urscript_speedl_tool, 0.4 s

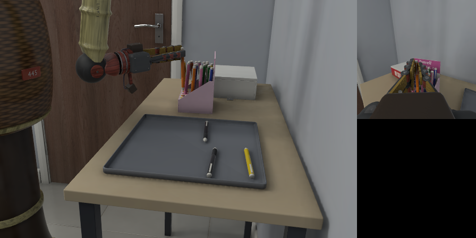R 2 166 1054, 83 -7 56, 56 1 -83, 9. Base. Camera 347, 1 34 94, 100 -2 0

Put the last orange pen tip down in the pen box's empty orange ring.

speedl(in_tool([-0.049, 0.008, 0.009, 0.00, -0.01, 0.02]), a=5)
rq_move(254)
set_base([0.000, 0.000, 0.000])
